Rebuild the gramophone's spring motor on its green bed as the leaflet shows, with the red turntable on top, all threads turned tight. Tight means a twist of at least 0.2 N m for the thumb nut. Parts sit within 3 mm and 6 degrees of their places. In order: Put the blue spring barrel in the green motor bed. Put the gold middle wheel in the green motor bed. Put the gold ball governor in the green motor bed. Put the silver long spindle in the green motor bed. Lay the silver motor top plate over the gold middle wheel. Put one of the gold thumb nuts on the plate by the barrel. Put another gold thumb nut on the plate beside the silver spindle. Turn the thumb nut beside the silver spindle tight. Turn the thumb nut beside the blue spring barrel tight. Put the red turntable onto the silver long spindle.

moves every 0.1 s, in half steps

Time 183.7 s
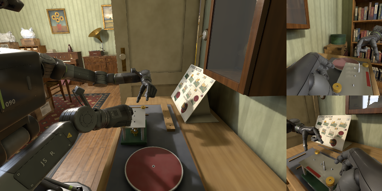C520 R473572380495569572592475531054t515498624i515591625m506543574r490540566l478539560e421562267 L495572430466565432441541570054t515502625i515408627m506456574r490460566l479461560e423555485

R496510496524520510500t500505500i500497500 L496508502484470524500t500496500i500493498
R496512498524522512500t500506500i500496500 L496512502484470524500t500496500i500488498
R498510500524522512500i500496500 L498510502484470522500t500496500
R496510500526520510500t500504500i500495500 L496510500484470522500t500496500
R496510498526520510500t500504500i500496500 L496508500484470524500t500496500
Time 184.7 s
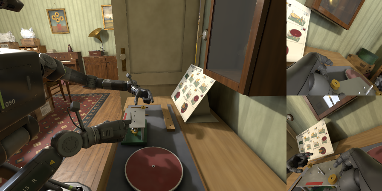C520 R473576380513535593599489490035t515511625i515579625m506543574r490540566l478539560e396590280 L495576430487533407404521521048t515490625i515398625m506456574r490460566l479461560e402563495

R498510500522520510500t500501500i500498500m500501500r499500500l501500500 L494508498486468522500t499500500i500504501m501500500r500499500l501500500e458510510
R496512500520518508500t500507500i500495500 L494512496486470524500t500494500i500506500m500500501l501500500e462514506
R498512502516514506500t500504500i500496500r500500501 L496510494486474520500t500491500i500508499m500500501l500500501
R500512506510510504500t500507500i500495500 L498512490490480516500t500491500i499509499
R502510510506504502500t500504500i500495500 L500512488494490508500t500491499i500509499
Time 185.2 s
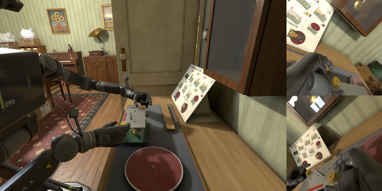C520 R473579381525521595597499475027t515516624i515573626m507544574r490540566l479539560e384599291 L495579429506520402400503495036t515485625i515411626m506456575r491459566l479461560e393565497

R502512510t500504500 L500514486t500493500i500511500
R500508506t500504500 L500510488t500499500i500512500
Rt500504500 Lt500499500i500512500
Rt500502500i500497500 Lt500501500i500501500
Rt501506499i501493499m500500498r500500498l500500498 Lt500494499i500503499m500500499r500500499l500500499
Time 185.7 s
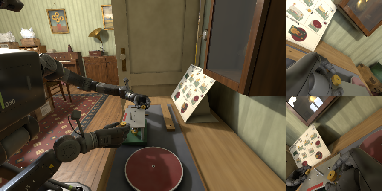C520 R473581383526519595596500474019t515523624i515569626m507544574r490540566l479539560e383600293 L495581427508519402400500492021t515478624i515427625m506456575r491459566l479461560e393566496

Rt500502500i500501500m500499500r500500499l500500499 Lt500499500i500502500r500501500
Rt500501500r499500500l500500501 Lt500499500
Rm500500501r500500501l500500501 Lt501494499i501508499m500500498r499500499l500500499
Lt500499500i500502500m500500501r499500500l500500501
R500498498 Lt500496499i500504499m500500501l501500500
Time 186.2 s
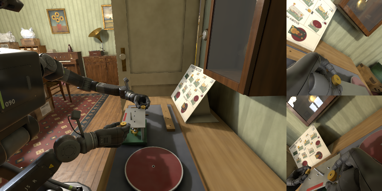C520 R473581383526519595596500474017t515525624i515570626m507544574r490540566l479539560e383600293 L495581427508519402400500492013t516473624i516432625m506457573r490460565l478461559e393566496

R500498496 L498496500500498500500t501490498i501510498m500500498r500500498l501500498
R500498496500500502500t500505500i500494500 Lt499498501i499503501m500500501r500500501l501500500
Lt500502501i500498501m500500501r500500501l500500501
Ri500494500 L500496498t501489497i501510497m500500501r500499500l500500501
Ri500499499 Lt503475490i504524490m500500497r500500497l500500498
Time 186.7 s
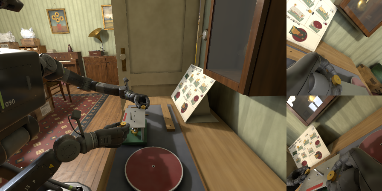C520 R474581383526520595596500474012t515528624i515566626m507544574r490540566l479539560e384599293 L495581427509519402400500491011t515471624i516434625m506457574r490460566l479461559e393566496

Rt501512497i502485496m500500499r500500499l500500499 Lt504464484i506534484
Rt502525491i504473490m500500497r500500497l501500497 Lt504466485i505533485m500500497r500500497l501500497
Rt504535484i507464483 Lm500500497r500500497l501499497
Rm500500497r500500497l501501497 Lm500500497
Rt504534485i507465483m500500497r500500497l501500497e514492484 Lt504466485m500500497r500500497l500499498
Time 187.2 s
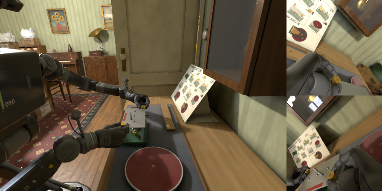C520 R474581382526520595596500474008t515531624i515564625m507544571r490540563l479539557e384599293 L495581427509519402400500491008t515469624i517436625m506457569r490460561l479460555e393566496

Rm500500497e530480464 Lm500500497r500499497l500500498
Rm500500497r500500497l500500498e542472452
Re546468452 Lm500500497r500499497l500499498
Rt504534484m500500497r500501497l500500498e548464454
Re550462456
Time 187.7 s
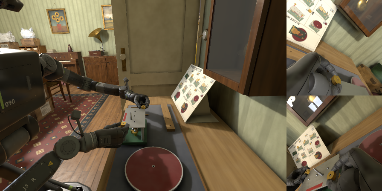C520 R474581382526520595596500473008t515530624i515563625m507544567r490540559l479540554e392593283 L495581427509519402400500491008t515469624i517436625m507457565r490459557l478459552e393566496

Rm500500497r500501498l500501498e550458460 Lt505466485m500499498r500499499l500499499
Re552456462
R498498502500506500500m500501498r499501499e540468478 L500496498502506500500
R494498504500524500500e506510520 L504498498500526500500m500499500r499499499
R492498506500542500500m500501499r499501499l500501499 L508498498500544500500
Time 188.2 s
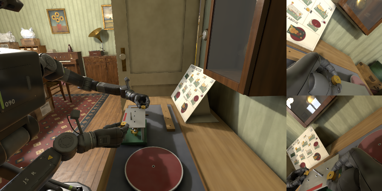C520 R473581382532520593594500467009t515531624i515563625m507545564r490542557l478541552e401587277 L495581427502520402400500498008t515469624i517436625m506455563r490458556l478458551e396566495

R490498506500552500500 L510498498500554500500
R492498506500556498500e452564610 L510498496500556500500
R492498508500558498500e460552616 L510498496500556500500
R494498508502552500500e478534602 L508496494500550500500
R498498506502532500500e494516564 L504496496502530500500
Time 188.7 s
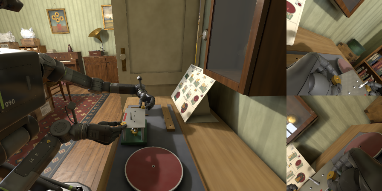C520 R472581383569520570571500430008t514532623i515564626m507545563r490542556l478541551e391600301 L496581427458519411410500543009t516469624i517436625m506455563r489458556l478458551e418566482

hold
Rt505532486i507464482r500501499
hold
Rt505529488i506467484 Lt504469487i504528488
Rt502514496i502484495 Lt502485496i501513496
Rt500499500i500501500r500499500 Lt500501500i501500500
Li501499500
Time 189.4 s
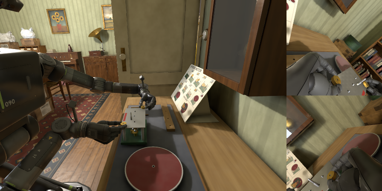C520 R472581383572519566567501426010t514531623i515565626m507545563r490543556l478541551e391601304 L496581427454519413412500547010t515471624i516435625m507455563r489458556l478458551e420565481

Rt500499500i500501500 Lt500501500i501499500
Rt500499500i500501500 Lt501501500i501499500
Rt500497500i500503500 Lt501502500i501498500
Rt501495500i500504499m500499505r500499504l501498502 Lt501502499i501497500
Rt501494500i500502499m499500506r500499503l501498505 Li500499500
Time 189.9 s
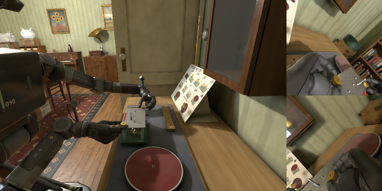C520 R473581383573519566567500426016t514526624i515569626m507545564r490541556l478541551e391601304 L496581427454519413412500547015t516473624i517432625m507455563r489458556l478458551e420565481

Rt501497501m499500506r500499507l500499504 Lt500503500i499499500m500501504r500502503l500500502
Rm499500506l500499503 Li498500500m500502507r500502506l501502505
Rm500500502r500500503l500501503 L496498498500486498500t499502501m500502508r500501505l500501503
Rt500501500m500500502r500500502 L492498500500464498500i499498501m500500508r500501508l501502506
Rm500500502r500500502l500500503 L488498504500448500500t500497500i500501500m500500505r500500505
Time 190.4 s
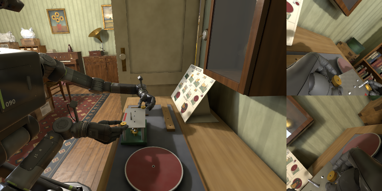C520 R473581383573519566567500426019t515523625i515570625m506544571r490540563l478540557e391601304 L496581427464520409407500537017t515477624i515431625m507457572r490460562l478460556e414566485

Rm500500502r500500502 L486496502500444500500t500499500i499500500m500500502e402502556
Rr500500502 L488496500500444500500i500501500m500500501e412494548
Rm500500501l501500501 L488496498500446500500t500499500e422490540
L492498498498460500500t500495500i500504500e446492526
L496496498i500505500e476496512
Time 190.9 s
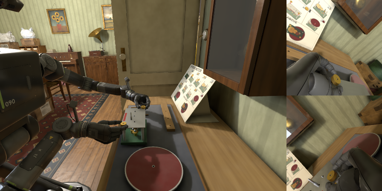C520 R473581383573519566567500426018t515524624i515570625m506544573r490540566l479539559e391601304 L495581427506520402400500494014t515474624i515431625m507457574r490460566l479461559e394565496

Rm500500501 Lt500495500i500505500
R500498498 L500498500500500500500t500496500i500500499
Lt500491497i501510497m500500499
Lt502477492i504522492m500500497r500500497l500500498
L500498498t504467485i506534485
Lt504467485i506534485m500500497l501500497
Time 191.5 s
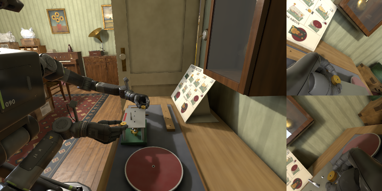C520 R473581383573519566567500426018t515524624i515570625m506544574r490540566l479539560e391601304 L495581427508519402400500492008t516469624i516435625m507457572r490460564l478461558e393565496

L502498498500514500500t504467485m500500497r500500497
L506498498500536500500m500500497l501499498
L510498498500550500500m500500497r500500497l501499498
L510498498500554500500m500500497r500499497l500500498
L510500496502554500500m500500497l500500498
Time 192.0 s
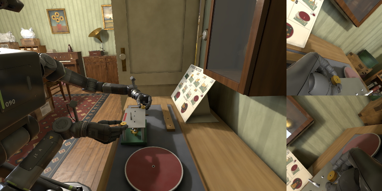C520 R473581383573519566567500426018t515524624i515570625m506544574r490540566l479539560e391601304 L496581427480519404402500521008t516469624i515436625m507457568r490459560l479460554e405567490

L510498496502556500500
L506498496502542500500i506532485m500500497r500499497l500499498
hold
Lt504465484m500499498l500499498
hold
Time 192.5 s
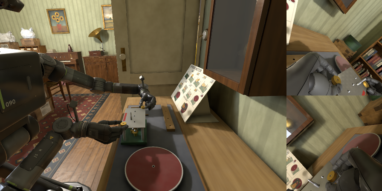C520 R473581383573519566567500426018t515524624i515570625m506544574r490540566l479539560e391601304 L496581427454519413412500547008t516470624i516436625m507456564r490458557l478459552e420565481

L498498498500500500500m500499499r500498499l500499499
Lt502477491i503522492r500499500
Lt500494499i500505499r500501500l500500501
Lt500501500i500499500m500501501l500501501
Lt500501500i501499500r500501500
Lt500501500i501498500
Lt500502500i500498500
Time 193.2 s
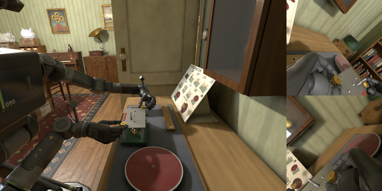C520 R473581383573519566567500426018t515524624i515570625m506544574r490540566l479539560e391601304 L496581427454519413412500547012t516472625i516433625m507456564r490459556l478459552e420565481

Lt500506500i500495500m500500502r500501502l501500501
Lt499505500m500500506r500501504l501502503
Lt499503500i499498500l501502506
Lt499500500i499501500m499500506r500500506
L498496500500494500500t500499500m499500505
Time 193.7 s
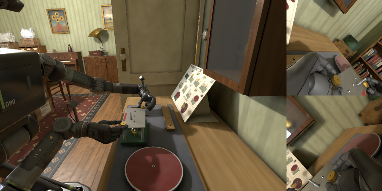C520 R473581383573519566567500426018t515524624i515570625m506544574r490540566l479539560e391601304 L496581427454519413412500547018t515477625i515430625m506457571r490460562l478461557e420565481

L494498500500474500500i500501500m500500502r500500504l501500502e450506534
L490498502500456500500m500500502
L486498502500446500500r500500502l500500502
L486496502500444500500m500500502
L488496500500444500500
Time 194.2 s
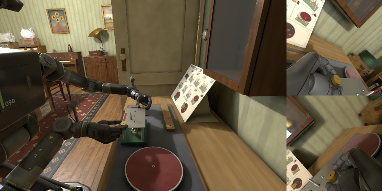C520 R473581383573519566567500426018t515524624i515570625m506544574r490540566l479539560e391600304 L495581427486519403401500514017t515476625i515430625m506457574r490460566l479461560e402567492

L490496498500450500500t500495500i500503500
L494498498500470500500t500494500i500505500
hold
Lt500495500i499500500
L500498498t500499499i500502499
Lt501485495i502516495m500500498r500500498l501500498
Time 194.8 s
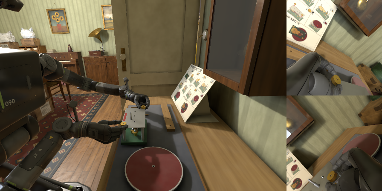C520 R473581383573519566567500426018t515524624i515570625m506544574r490540566l479539560e391600304 L495581427508519402400500491011t515471625i515433625m507457574r490460566l478461560e393566496

Lt503472489i505528489m500500497r500500497
Lt504465484i507534484m500500497l501500497
L500498500500504498500i506533485m500500497r500500497l501500497
L502496500500518498500m500500497r500500497e524502492
L506498500500532500500t504467485m500500497r500500497l501500497
L508496498500540500500m500500497r500500497
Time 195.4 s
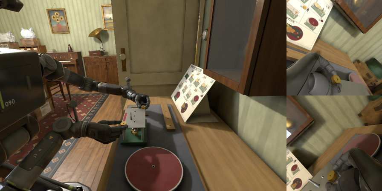C520 R473581383573519566567500426018t515524624i515570625m506544574r490540566l479539560e391601304 L495581427497519402400500503007t516469624i516435625m507457569r490460561l479461555e397566494

L508496498500542500500
L506496498500542500500m500500497r500499497l500499498
L506496496500542500500
L506498496502542500500m500500497
L506496496502536500500m500499498r499499499l500499499
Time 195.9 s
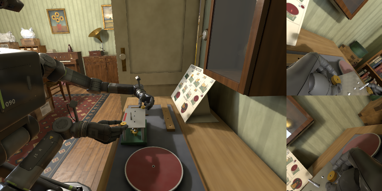C520 R473581383573519566567500426018t515524624i515570625m506544574r490540566l479539560e391601304 L496581427463519409407500538008t516469624i516436625m507457565r491459557l479460552e415566484

L502496496500522500500
hold
Lt504465484m500499499r500499499l500499499
hold
Lt503469486i505529487
Lt501485496i502514496
Lt500501500i501500500m500501501r500501501l500501501
Lt500501500i500499500
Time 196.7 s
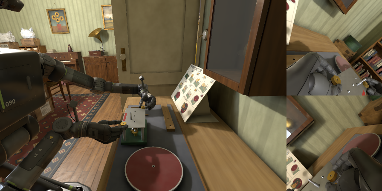C520 R473581383573519566567500426018t515524624i515570625m506544574r490540566l479539560e391601304 L496581427455519413411500546010t516471625i516435625m507455563r490458556l478459551e420565481

Lt500501500i500498500
Lt500501500i500498500
Lt500503500i500497500
Li500497500
Lt500504500i500498500m500500502r500500502l501500501
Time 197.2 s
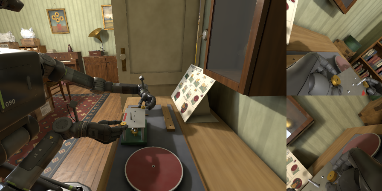C520 R473581383573519566567500426018t515524624i515570625m506544574r490540566l479539560e391601304 L496581427454519413412500547016t515475625i515431625m507456564r490459557l478459552e420565481

Lm500501506r500502503l500500503
Lm500500506r500501505l500501503
L498498500502486500500m499500506l501502503
L494498502502464500500t500499500m499500506r500499506l501501505
L488498504500450500500i499500500m500500502r500499504e404508560
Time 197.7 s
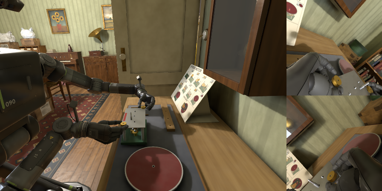C520 R473581383573519566567500426018t515524624i515570625m506544574r490540566l479539560e391601304 L496581427464520409407500537018t515476625i516430625m506457572r490460563l479461556e414567485

L486496502500444500500m500500502r500500502
L488496500500444500500r500500501
L488498498500446500500t499499500
L492498498498460498500t499495500i500504500
hold
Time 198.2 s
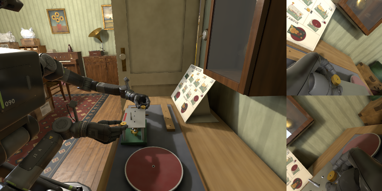C520 R473581383573519566567500426018t515524624i515570625m506544574r490540566l479539560e391600304 L495581427508519402400500492014t515473625i515431625m506457574r490460566l479461559e394566496

Lt500495500i500504500
Lt500495500i500504500
Lt501500500i500504500
Lt500497499i500502500
Lt502483494i503515495m500500499r500500498l500500499
Lt503469488i505527489m500500497r500500497l500500497
Lt504464483i506533484
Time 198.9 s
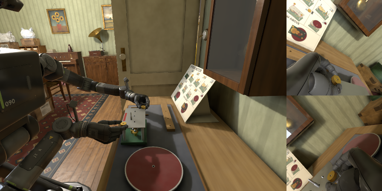C520 R473581383573519566567500426018t515524624i515570625m506544574r490540566l479539560e391600304 L495581427508519402400500492008t515469624i519435625m506457572r490460564l479461557e393566496

Lt504465484m500500497r500500497
L502494500500510500500m500500497r500500497l501499498
L504496500502526500500i505532485m500500497l501499498
L506498500500538500500m500500497r500500497l501499498
L506498498500542500500t505465484m500500497l500500498
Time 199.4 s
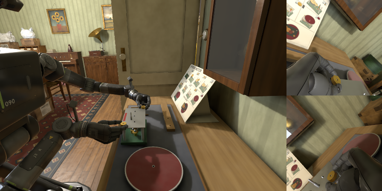C520 R473581383573519566567500426018t515524624i515570625m506544574r490540566l479539560e391600304 L495581427490519402401500510008t515469624i515436625m506457567r491460560l479460554e399567493

L506498498500542500500m500500497r500500497l500500498
L506498498502542500500e574490466
L506498496502542500500m500499498r499499498l500499498
L506498496500540500500
L504498496500530500500
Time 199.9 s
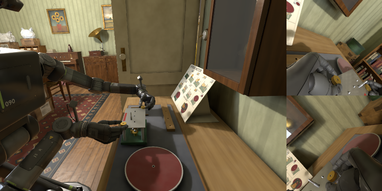C520 R473581383573519566567500426018t515524624i515570625m506544574r490540566l479539560e391600304 L496581427458519411410500543009t516470625i515437624m506456564r490459557l479459552e416566483

L500496498500516500500t504464483i506531486m500499499r500499499l500499499
hold
hold
R502498496500480500500 Lt503467486i505528488r500499500
R504498494500458500500 Lt501484495i502513496
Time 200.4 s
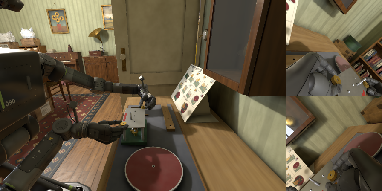C520 R473581384570519569570501429018t515524624i515570625m506544574r490540566l479539560e392600302 L496581427454519413411500546009t516470624i515436624m506455563r490458556l478458551e420565481

R508498490500446500500t500505499i500497499e540454388 Lt500501500i499500500r500501500
R506498492500444500500t500501500i500499500e548442390 L498496498t500501500i499499500r500501500
R508498494500444500500t500505499i500497500e550432398 Lt500501500i500499500
R506498494500446500500t501510498i501491499m500500497r500500497l500500498e546430414 Lt500501500i500499500
R504498494500464500500t502521494i503480494 Lt500503500i500497500
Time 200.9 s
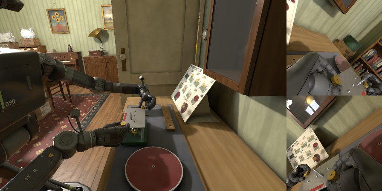C520 R474581383528519594596500471011t515529624i516566625m506544572r490540565l479539559e402586277 L496581427454519413412500547014t515473625i515433625m506455563r490459556l478458551e420565481

Rt504531488i505471488m500500497r500500497l501500497 Lt500506499i500494500m500502504r500502503l500502504
R498498496t504532486i505471487m500500497r500500497 Lt500504499i500494500m500500506r500501506l500501503
R498498496500502500500t504534485i506470486m500500497r500500497l501501498 Lt500502500i500498501m500500506l501502506
R496498496500516500500i506469486m500500497r500500497l500500498 Li500501500m500500506r500500504l500500503
R494498498500530500500m500500497r500500497l500500498 Lt500499500i500503500m500501505l500500503
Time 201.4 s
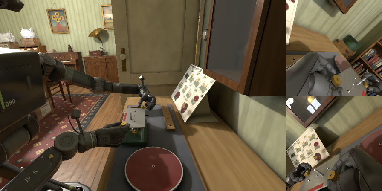C520 R474581383532519593595500467009t515531624i515564624m506544568r490540560l479540555e403585276 L496581427454519413412500547020t515477625i515429625m506456571r490460563l478460557e420565481

R492498500500538500500m500500497l500500498e468550560 Li500502500m500500502r500500502l500500502
R492498500500542500500m500500497r500501497l500501498e468548568 Lm500500502r500500502
R492498500500544500500 Lr500500502
R492498500500544500500t504531486m500501498l500501498 Lr500500502l500500501
R494498500500544500500
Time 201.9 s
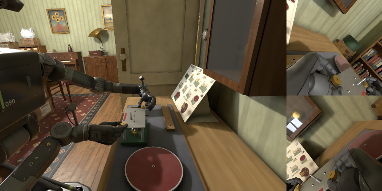C520 R473581384562520576578500437008t514532623i515566625m507545564r490541557l478541552e394597294 L496581427454519413412500547018t515476624i515430625m507456574r490460566l478460559e420565481

R494498500500540500500i506467484m500501498r499501499e476528582 Ll500501501
R498498502500526498500 Ll501501501
R502498504500512498500
Ri506469486r500502499l500501499
hold
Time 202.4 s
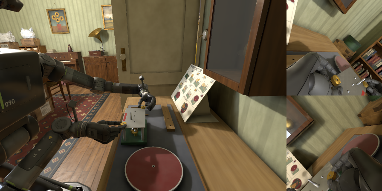C520 R472581383573519565567500425008t514532623i515564625m507545562r490543556l478542551e390601305 L496581427454519413412500547018t515476624i515430625m507456574r490460566l479461560e420565481

hold
hold
hold
L502500500
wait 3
Rt503517495i503483495
Rt500499500i500499500
Ri500501500
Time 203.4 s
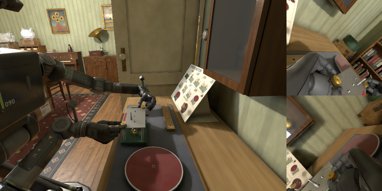C520 R472581383573519565566500425009t514531623i515565625m507545562r490543556l478542551e390601305 L496581427454519413412500547018t515476624i515430625m507456574r490460566l479461560e421565480

Rt500499500i500501500
Rt500499500i500502500
Rt500499500i500503500
Rt501499500
Rt501499499i500501499
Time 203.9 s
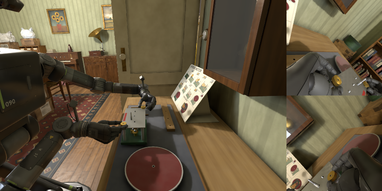C520 R473581383573519565566500425014t513527624i515568625m507545562r490543556l478542551e391601305 L496581427454519413412500547018t515476624i515430625m507456574r490460566l479461560e421565480

R502498498500488500500i500499499
R504500496500466500500i500499500
R506498494500450500500t500498501m500499503r500498502l500499502e536462400
R506498492500444500500i500500501m500499505r500498504l501498503
R506498494500444500500i500501500m500499506l500499502
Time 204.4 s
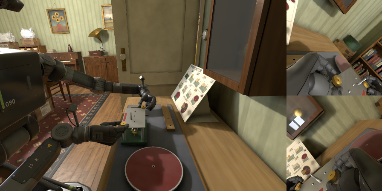C520 R474581384552520583585500447016t514525623i515568625m507544565r490542558l478541552e396595289 L496581427454519413412500547018t515476624i515430625m507456574r490460566l479461560e421565480

R506500496500444500500i500501500m500500503r500499503l501498503e550430406
R506498496500456500500t501504500i500496500m500500507r500499507l501499507
R502496494500476500500t501504501i500497501l501499506
Ri500496500
Rt500498500i500495500l500500501
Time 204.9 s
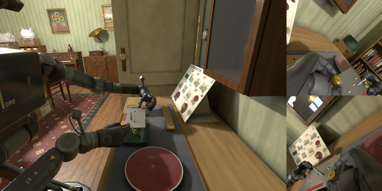C520 R474581383526519595596500474013t515527625i515566626m507544573r490540566l479539559e404584275 L496581427454519413412500547018t515476624i515430625m507456574r490460566l479461560e421565481

R498498500t501506498i501493498
Rt502520494i503480493m500500498r500500498l500500498
R498498500t504532488i506469486m500500497r500500497
Rt504535485i507466483m500500497l501500497
R496498498500508500500i507466483m500500497r500500497l501501497
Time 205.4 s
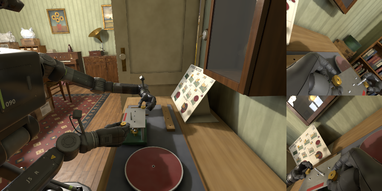C520 R474581384526520595596500474008t515531624i515563625m507544571r490540563l479539557e404584275 L496581427454519413412500547018t515476624i515430625m507456574r490460566l479461560e421565481

R494498498500524500500m500500497r500500497
R492498498502536500500m500500497l501500498e466548554
R492498498502542500500m500500497r500500497l500500498
R492498498500544500500
R492498498500544500500t505532486m500500497r500501497l500500498
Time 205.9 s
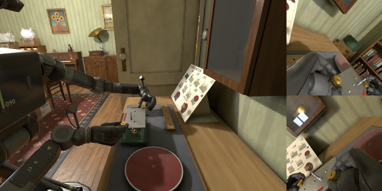C520 R473581384553520582584500446008t514531623i515564625m507544567r490540559l479540554e396594288 L496581427454519413412500547018t515476624i515430625m507456574r490460566l479461560e421565481

R494498502500544500500e468538586
R494498502500544500500m500500497r500501498l500501498
R492498498500534500500
R492498494500518500500
Rm500501499r499501499l500501499
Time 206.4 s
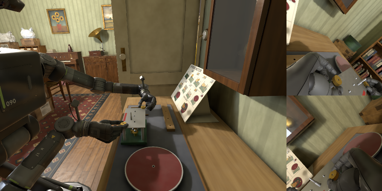C520 R474581385572520566567500426007t515532623i515563625m507544563r490541557l478541551e391601306 L496581427454519413412500547018t515476624i515430625m507456574r490460566l479461560e421565480

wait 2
Rt502517495i503482494
Rt499500500i500499500m500499500r501499500l500499500
Rt500499500i500501500
Rt500499500i500501500
Rt500500499i500501499
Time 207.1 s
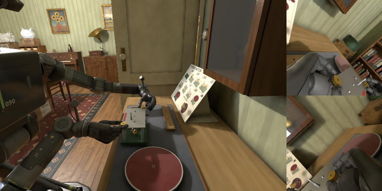C520 R473581384573520565567500426013t515528624i515566626m507544563r491541556l478541551e390601306 L496581427454519413412500547018t515476624i515430625m507456574r490460566l479461560e421565480

Rt500499499i500502499
Rt500498499i500503499
Ri500503500
R500498498500488498500i500501501
R502498496500468498500t500499501m500500504r500499502l501499503
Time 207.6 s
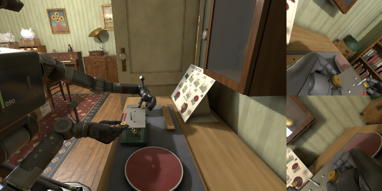C520 R473581384571520567569500427016t514526623i515569625m507544563r491541556l478541551e390601304 L496581427454519413412500547018t515476624i515430625m507456574r490460566l479461560e421565480

R506498492502452500500t501500501i500499500m499499511r499499510l501498509e538464400
R506496490502446500500t501509499i501491498m499499509r499500508l501499507e546448390
R506496492500444500500t501500501i499500500m499500506r500500503l500500502e550438392
R504496494500444500500i499502500m500500502r500500502l500500502e550428402
R504496492500454500500t500505499i500496499l500500501
